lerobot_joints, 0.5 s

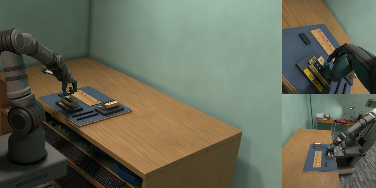R joints -120 19 -86 124 3 21 27, 401 237 63, 0 0 -100, 99 17 0, 1, tips 16 29 90, 16 48 92, 5 37 58. Torso joints 457. Base. Camera -618 -1243 843, 65 66 -38, 73 -67 10
{"j1.pos": -120.1, "j2.pos": 18.7, "j3.pos": -86.0, "j4.pos": 124.0, "j5.pos": 3.1, "j6.pos": 21.5, "j7.pos": 27.4, "grip.pos": 1, "thumb_x.pos": 15.8, "thumb_y.pos": 29.2, "thumb_z.pos": 90.4, "index_x.pos": 16.0, "index_y.pos": 48.0, "index_z.pos": 91.7, "middle_x.pos": 5.4, "middle_y.pos": 36.8, "middle_z.pos": 58.1, "t1.pos": 456.7, "forward.pos": 0.0, "left.pos": 0.0, "turn_left.pos": 0.0}

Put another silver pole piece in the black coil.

{"j1.pos": -68.6, "j2.pos": 23.9, "j3.pos": -47.9, "j4.pos": 107.3, "j5.pos": 17.3, "j6.pos": 21.0, "j7.pos": 4.8, "grip.pos": 2, "thumb_x.pos": 14.6, "thumb_y.pos": 29.0, "thumb_z.pos": 90.4, "index_x.pos": 15.2, "index_y.pos": 50.2, "index_z.pos": 91.6, "middle_x.pos": 5.4, "middle_y.pos": 36.8, "middle_z.pos": 62.1, "t1.pos": 456.7, "forward.pos": 0.0, "left.pos": -0.1, "turn_left.pos": 0.0}
